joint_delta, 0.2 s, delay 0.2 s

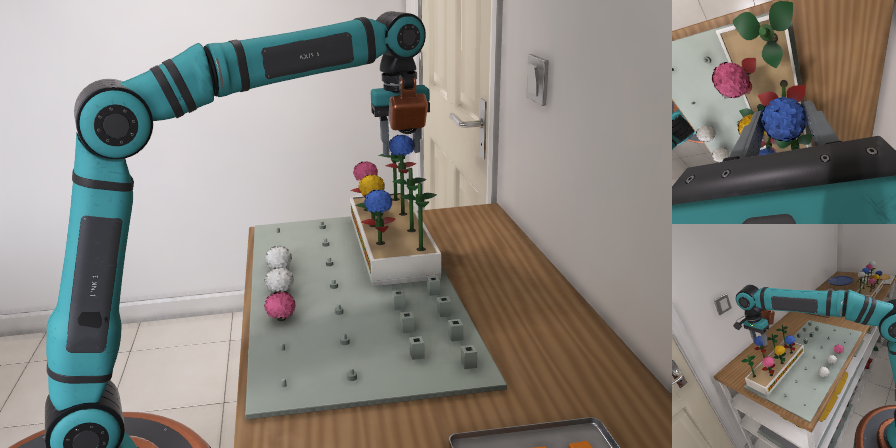R joints -20 11 75 0 93 107, 725 245 207, 0 0 -100, 100 7 0, 52. Camera 572 -1054 595, 1 92 -39, 100 -3 -7

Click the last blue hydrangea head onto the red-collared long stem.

R501499505500497499494
